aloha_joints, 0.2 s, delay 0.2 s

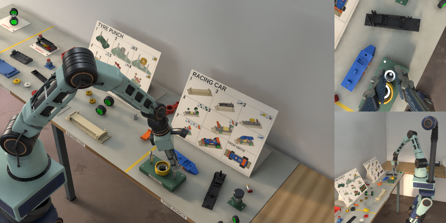R joints 59 34 24 114 -43 24 50, 426 -342 125, 18 -22 -96, -79 -61 -1, 20. Torso joints 397. Base. Camera -517 -988 1414, 60 44 -67, 60 -80 2
[1.029, 0.587, 0.423, 1.988, -0.756, 0.416, 0.877, 0.14, 0.397, 0.000, 0.000, 0.000]

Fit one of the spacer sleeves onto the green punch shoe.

[0.922, 0.681, 0.291, 1.990, -0.877, 0.302, 1.011, 0.09, 0.398, 0.000, 0.000, 0.000]
